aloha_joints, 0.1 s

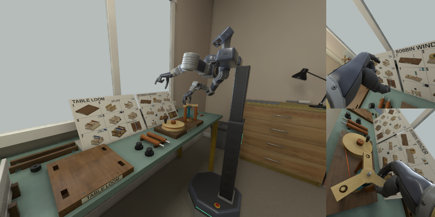R joints 42 50 -94 118 43 -69 17, 361 7 211, -1 2 -100, 56 83 1, 27, tips 15 25 124, 23 68 125, 6 68 125, -10 43 56, -22 42 51. L joints 82 97 -83 131 39 -80 89, 461 340 412, 39 13 -91, -76 -51 -40, 57, tips 15 2 124, 15 -96 125, 6 -44 74, -10 -40 66, -22 -39 60. Torso joints 819. Base. Camera -215 1183 438, 60 -77 -21, -79 -61 0
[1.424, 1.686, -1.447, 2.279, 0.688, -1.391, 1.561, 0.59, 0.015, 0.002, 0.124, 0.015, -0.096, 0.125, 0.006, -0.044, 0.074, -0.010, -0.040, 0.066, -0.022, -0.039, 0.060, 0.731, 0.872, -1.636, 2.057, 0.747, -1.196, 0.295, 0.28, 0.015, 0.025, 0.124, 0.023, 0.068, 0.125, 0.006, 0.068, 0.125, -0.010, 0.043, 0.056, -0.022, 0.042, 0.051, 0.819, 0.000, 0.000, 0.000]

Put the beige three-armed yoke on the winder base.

[1.423, 1.686, -1.448, 2.278, 0.688, -1.390, 1.560, 0.59, 0.015, 0.002, 0.125, 0.015, -0.096, 0.125, 0.006, -0.044, 0.074, -0.010, -0.040, 0.066, -0.022, -0.039, 0.060, 0.729, 0.870, -1.637, 2.055, 0.745, -1.196, 0.295, 0.13, 0.016, 0.037, 0.121, 0.023, 0.062, 0.124, 0.006, 0.062, 0.123, -0.010, 0.043, 0.056, -0.021, 0.041, 0.051, 0.819, 0.000, 0.000, 0.000]
